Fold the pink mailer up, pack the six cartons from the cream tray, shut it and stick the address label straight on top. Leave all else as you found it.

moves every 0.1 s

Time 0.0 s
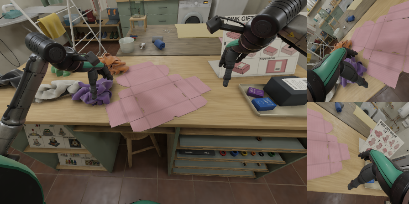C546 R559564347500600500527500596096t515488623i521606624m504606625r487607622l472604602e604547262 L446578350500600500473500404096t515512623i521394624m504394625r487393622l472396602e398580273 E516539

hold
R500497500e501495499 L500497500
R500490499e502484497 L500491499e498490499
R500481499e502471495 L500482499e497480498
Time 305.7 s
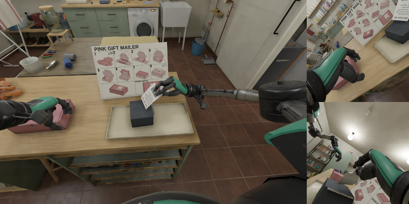C547 R506599358406531485469405495002t507537622i523549625m503560628r490543556l479542551e585561309 L416597320500599511498511401050t515486624i524421626m506421625r490460566l478461560e375553215 E481546

Rt497478503i500501500
Rt500487503
Rt501496502
hold
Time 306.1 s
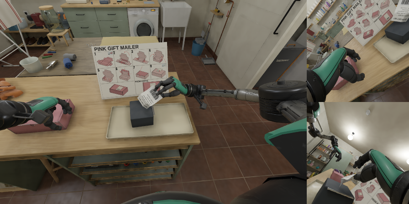C547 R506599358406531485469405495019t506521626i523550625m503560628r490543556l479542551e585561309 L416597320500599511498511401050t515486624i524421626m506421625r490460566l478461560e375553215 E481546

hold
hold
hold
R500501500t507510499i500500501m502495498r500497510l500497508
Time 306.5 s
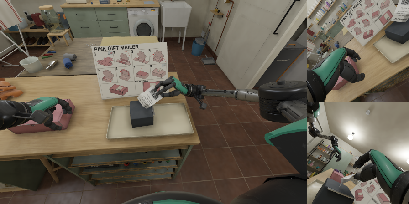C547 R506599358406531485469405495018t507522626i524550625m503560628r490543556l479542551e585561309 L416597320500599511498511401050t515486624i524421626m506421625r490460566l478461560e375553215 E481546

R500502500t508515498i500501500m503494496l500497509
R500504500t507518497i499499499m502492496r500499507l500498506
R501504500t504514496i499497498m501494497r500501498l500501498
R501504500t502506498i500499499m500498499r500500497l500500497
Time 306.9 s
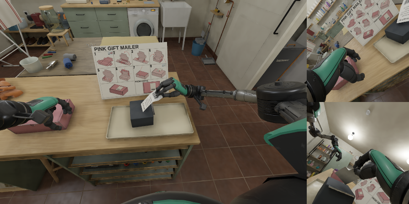C547 R506601358406531485469405495000t515540623i523550624m506552624r490541563l479540557e584562309 L416597320500599511498511401050t515486624i524421626m506421625r490460566l478461560e375553215 E481546

R501503500t501500500i500500501r500500497
R500503500r499501498l500500498
R500503500i500499500
Rt500501500l500501499
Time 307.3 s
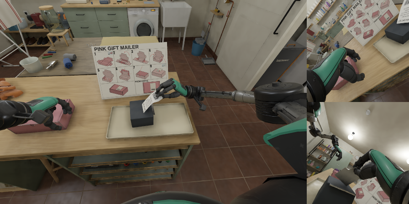C547 R506602359406531485469405495000t515539623i523550625m506552624r490541560l479540554e583562309 L416597320500599511498511401050t515486624i524421626m506421625r490460566l478461560e375553215 E481546

hold
hold
hold
hold
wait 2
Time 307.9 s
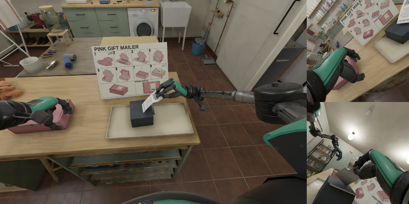C547 R506602359406531485469405495000t515539623i524550625m506552624r490541560l478540554e583562309 L416597320500599511498511401050t515486624i524421626m506421625r490460566l478461560e375553215 E481546

R501493500500500501500
R501487500500500503500
R501482500499500504500
R500482500499500503500
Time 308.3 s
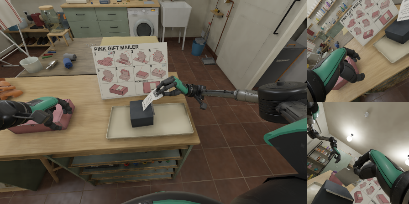C547 R507597359405527484473404496000t515539623i524550625m506552624r490541560l478540554e584561309 L416597320500599511498511401050t515486624i524421626m506421625r490460566l478461560e375553215 E481546

R501482501500500503500
R501484500500500503500t501501500
R501490500
hold
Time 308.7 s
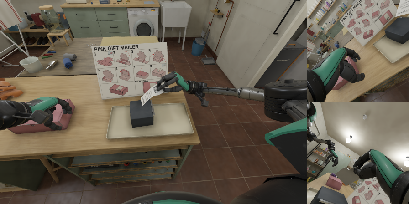C547 R507592359404525484476403496000t515539623i524550625m506552624r490541560l478540554e587559309 L416597320500599511498511401050t515486624i524421626m506421625r490460566l478461560e375553215 E481546

R500499500500500501500
hold
hold
R499497499501508499500
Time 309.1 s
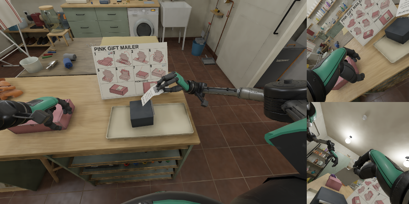C547 R507592359404524485476403496000t516539624i524550625m506552624r490541560l478540554e587559309 L416597320500599511498511401050t515486624i524421626m506421625r490460566l478461560e375553215 E481546

R498495497502515498500e527487487
R498493496503519497500
R497493496503519497500t500502499m500499500
R495494496503519497500
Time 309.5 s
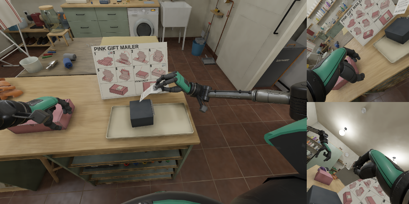C547 R506589359405528510472404499000t515540623i524550625m506552624r490541560l478540554e597555303 L416597320500599511498511401050t515486624i524421626m506421625r490460566l478461560e375553215 E481546

R492495496503519497500
R490495496503520497500t501501500
R489496496503520497500
R487497495503519497500t501502500
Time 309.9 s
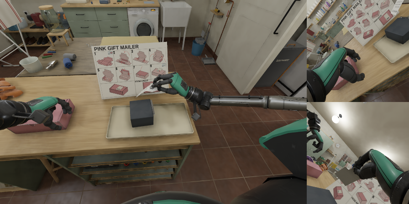C547 R502588358412531537468405503000t516539623i524550625m506552624r490541560l478540554e605553296 L416597320500599511498511401050t515486624i524421626m506421625r490460566l478461560e375553215 E481546

R485497496503519497500t501503499r500500499
R483497496503519497500i499498499m500499500
R481497496503519497500l500500499
R479498495503519496500t501503499i499497499r500500499
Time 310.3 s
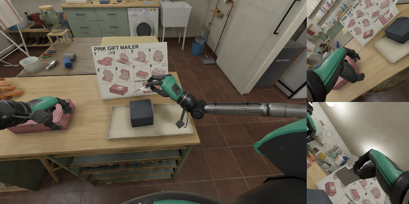C547 R495587357426533559466406509000t516540623i523550625m506552624r490541560l478540554e606555294 L416597320500599511498511401050t515486624i524421626m506421625r490460566l478461560e375553215 E481546

R478498496504520496500e490515504
R477499496504520497500t501504499m500498499r500501498l501501499
R475499497504520497500
R473501496503519496500t501505498l500501499
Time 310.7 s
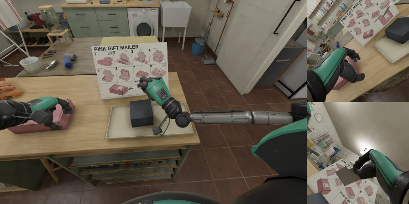C547 R486587357446532577465407514000t516540623i523550625m506551624r490542558l479541553e600563296 L416597320500599511498511401050t515486624i524421626m506421625r490460566l478461560e375553215 E481546

R471500496503519496500t501506498i499496499r500501498l500500499
R469501496503520496500l500500499
R468501497503520497500
R466502496503520496500
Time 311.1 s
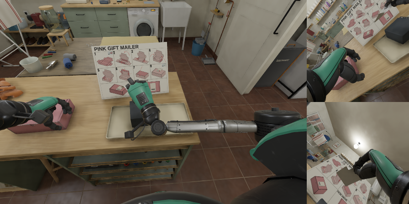C547 R475587356469531590465408520000t515540623i523550625m506551624r490543556l478541552e585576299 L416597320500599511498511401050t515486624i524421626m506421625r490460566l478461560e375553215 E481546

R467502496503518496500l500500499
R478501497502512498500m500498499
R491500499
R500500500
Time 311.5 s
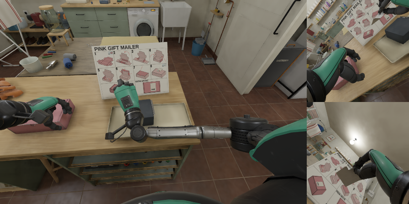C547 R468588355483530594466409523000t515540623i523550625m506551624r490543556l478541551e570585299 L416597320500599511498511401050t515486624i524421626m506421625r490460566l478461560e376553215 E481546

R502500500500500500500
hold
hold
B500501500
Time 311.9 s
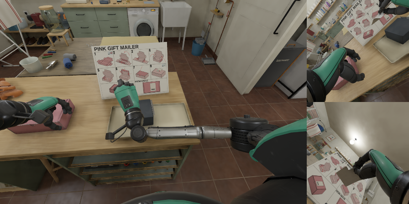C547 R468588355483530594466409523000t515540623i523550625m506551624r490543556l478541551e570585299 L416597320500599511498511401050t515486624i524421626m506421625r490460566l478461560e375553215 E481546

B501505499
B501512497
B502519496
B502525494
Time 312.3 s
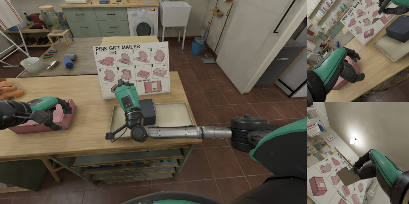C547 R468588355483530594466409523000t515540623i523550625m506551624r490543556l478541551e570585299 L416597320500599510498510401050t515486624i524421626m506421625r490460566l478461560e376553215 E481546

B503531493
B504538492
B505543491
B505548489
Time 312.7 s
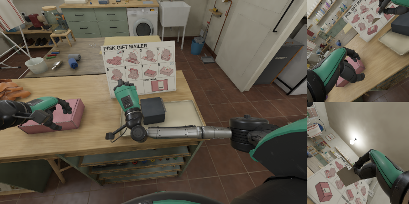C547 R468588355483530594466409523000t515540623i523550625m506551624r490543556l478541551e572585300 L416597320500599511498511401050t515486624i524421626m506421625r490460566l478461560e377553215 E481546

B505552488
B506557488
B507560487
B507562486
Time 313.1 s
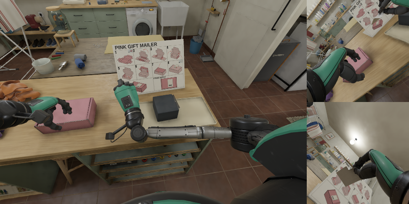C547 R468588355483530594466409523000t515540623i523550625m506551624r490543556l478541551e572585300 L416597320500599511498511401050t515486624i524421626m506421625r490460566l478461560e378553215 E481546

B507564485
B507566485
B508567485
B508566486
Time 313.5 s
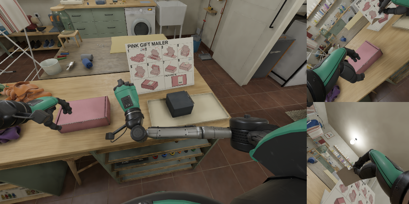C547 R468588355483530594466409523000t515540623i523550625m506551624r490543556l478541551e573585300 L416597320500599511498511401050t515486624i524421626m506421625r490460566l478461560e379553216 E481546

B507566486
B507565486
B507563486
B507559487
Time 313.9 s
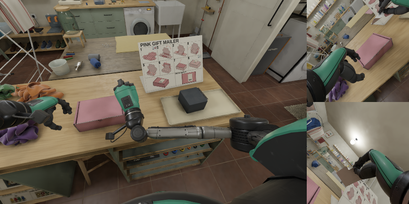C547 R468588355483530594466409523000t515540623i523550625m506551624r490543556l478541551e573585300 L416597320500599511498511401050t515486624i524421626m506421625r490460566l478461560e379553216 E481546

B506556487
B505552488
B505548489
B504542491
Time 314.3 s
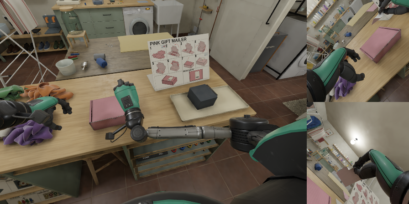C547 R468588355483530594466409523000t515540623i523550625m506551624r490543556l478541551e572585300 L416597320500599511498511401050t515486624i524421626m506421625r490460566l478461560e378553215 E481546

B504537492
B503531493
B503525494
B502518496
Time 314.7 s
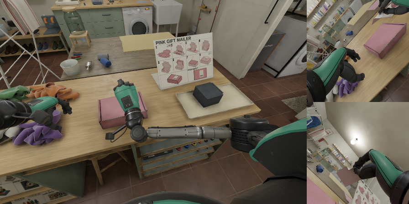C547 R468588355483530594466409523000t515540623i523550625m506551624r490543556l478541551e572585299 L416597320501599511498511401050t515486624i524421626m506421625r490460566l478461560e377553215 E481546

B501512498
hold
hold
hold
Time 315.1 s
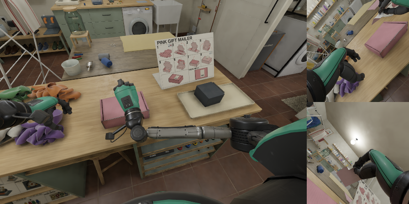C547 R468588355483530594466409523000t515540623i523550625m506551624r490543556l478541551e570585299 L416597320500599511498511401050t515486624i524421626m506421625r490460566l478461560e376553215 E481546

hold
hold
hold
hold
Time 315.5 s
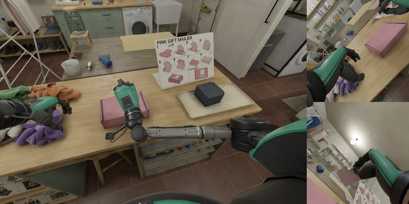C547 R468588355483530594466409523000t515540623i523550625m506551624r490543556l478541551e570585299 L416597320500599511498511401050t515486624i524421626m506421625r490460566l478461560e376553215 E481546

hold
hold
R500505501501499499500 L507502512499503500500t500495500i500506499m500505500
R499510501501498498500 L513505524498506500500
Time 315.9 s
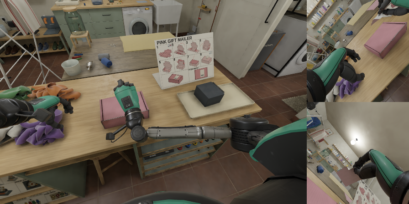C547 R468589355483529594465409522000t515540623i523550625m506551624r490543556l478541551e570585299 L418598323501600510495510401045t515484624i524424625m506424625r490460566l478461560e376554217 E481546

R498514502502497497500 L517506532498507501500i500506500m500505500
R498514503502497497500 L516506533498507501500t500496500i500504500m500505500
R499513503502497498500 L517506532498507501500i500504500m500505500
R499513501501498498500 L517506532499507500500t500497500i500505500m500505500
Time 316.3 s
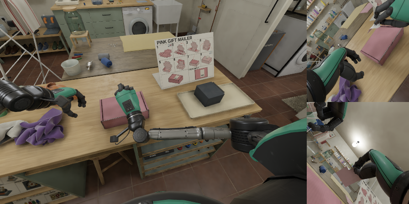C547 R467594356480527594461410518000t515540623i523550625m506551624r490543556l478541551e570585298 L424600335501600506485506401034t515479624i524430625m506430625r490460566l478461560e381562231 E481546

R499513501502498497500 L517506531499507501500t500497500i500504500m500505500
R498513501502497497500 L516506531499507501500t500497500i500504500m500505500
R498513502502497497500 L516506531498507501500t500496500i500505500m500505500
R498513502501497498500 L516506532498507500500t500496500m500505500
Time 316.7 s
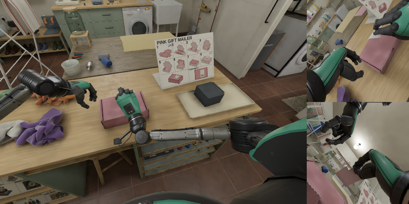C547 R466600357478526594457411514000t515540623i523550625m506551624r490543556l478541551e570585298 L431603348500600503475503403024t515476624i524436625m506436625r490460566l478461560e388565245 E481546

R499513502502498498500 L517506532499507500500t500496500i500505500m500505500
R499513502502497498500 L517506532499507500500t500496500i500505500m500505500
R498513502502497497500 L517506531499507501500t500496500i500505500m500505500
R498512502501497497500 L515505529499506501500t500496500i500505500m500505500
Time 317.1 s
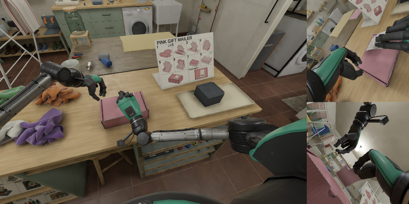C547 R466605358475524594453412510000t515540623i523550625m506551624r490543556l478541551e569585298 L438606360500600500466500406014t515471624i524441625m506442625r490460566l478461560e397566258 E481546

R499508501 L510503519499504501500t500496500i500505500m500505500
L504501508t500496500i500505500m500505500
L500500500501500500500t500496500i500505500m500505500
Lt500496500i500505500
